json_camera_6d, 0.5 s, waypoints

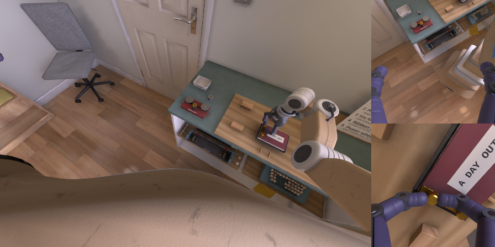R 416 20 683, 0 46 89, -2 89 -46, 11, tips 0 -15 129, 0 13 129. L -300 -59 194, 56 7 83, 48 79 -39, 126, tips 0 75 146, 0 -74 147. Base. Head 8 62. Camera 668, 0 -46 -89
{"right": {"position": [0.416, 0.020, 0.683], "rotation": [1.000, 0.014, -0.010, -0.018, 0.886, -0.463], "gripper": 0.011, "thumb": [0.000, -0.015, 0.129], "index": [0.000, 0.013, 0.129]}, "left": {"position": [-0.300, -0.059, 0.194], "rotation": [0.676, -0.615, -0.406, 0.481, 0.786, -0.389], "gripper": 0.126, "thumb": [0.000, 0.075, 0.146], "index": [0.000, -0.074, 0.147]}, "base": [0.000, 0.000, 0.000], "head": [0.147, 1.085]}

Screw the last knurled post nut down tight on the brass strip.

{"right": {"position": [0.414, 0.022, 0.682], "rotation": [0.359, 0.825, -0.438, -0.934, 0.317, -0.167], "gripper": 0.000, "thumb": [0.000, -0.009, 0.126], "index": [0.000, 0.002, 0.124]}, "left": {"position": [-0.300, -0.059, 0.194], "rotation": [0.675, -0.615, -0.407, 0.481, 0.785, -0.389], "gripper": 0.126, "thumb": [0.000, 0.075, 0.146], "index": [0.000, -0.074, 0.147]}, "base": [0.000, 0.000, 0.000], "head": [0.148, 1.085]}
